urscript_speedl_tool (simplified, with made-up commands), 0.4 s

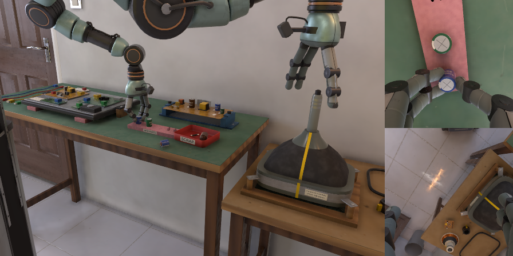R 242 138 604, 0 100 0, -17 0 99, 126, tips 0 -75 146, 12 74 147, -12 74 147. L -200 369 1103, 0 100 0, -64 0 -77, 10, tips 0 15 144, 12 -14 147, -12 -11 146. Base. Camera 408, 1 35 94, 100 -2 0

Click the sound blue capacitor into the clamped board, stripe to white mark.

right: speedl(in_tool([0.001, 0.000, 0.000, 0.00, 0.00, 0.00]), a=5)
right: rq_move(0)
right: set_thumb([0.000, 0.000, 0.000])
right: set_index([0.000, 0.000, 0.000])
right: set_middle([0.000, 0.000, 0.000])
left: speedl(in_tool([0.055, -0.059, -0.063, 0.00, 0.00, 0.32]), a=5)
left: rq_move(255)
left: set_thumb([0.000, 0.000, 0.002])
left: set_index([0.000, 0.003, 0.000])
left: set_middle([0.000, 0.000, 0.000])
set_base([0.000, 0.000, 0.000])
